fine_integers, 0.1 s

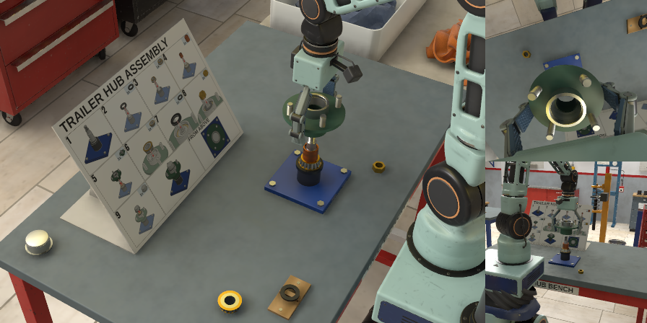R 363 -117 164, 0 0 -100, 0 100 0, 119. Base. Camera -74 894 1076, 37 -63 -68, -86 -51 0
36348,-11690,16361,-21,31373,38,11942,0,0,0

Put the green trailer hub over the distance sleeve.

36313,-11827,15661,-20,31357,26,10955,0,2,0
